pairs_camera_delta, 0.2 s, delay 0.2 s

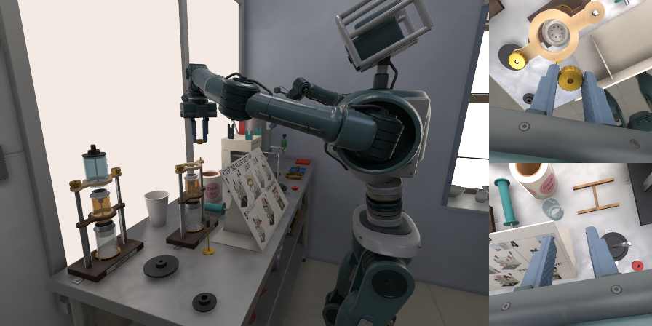R 130 -172 1228, -54 74 40, 34 -24 91, 35. L -151 -81 906, -1 97 26, 89 -11 44, 27. Base. Camera 508, 0 -97 -26

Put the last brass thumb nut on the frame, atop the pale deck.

R: rotation rx=+0.0 ry=+0.0 rz=+0.0 | L: position x=+5 y=+23 z=+67 rotation rx=+0.4 ry=+1.7 rz=+0.4 grip=-6 | base forward=+0 left=+0 turn_left=+0.0
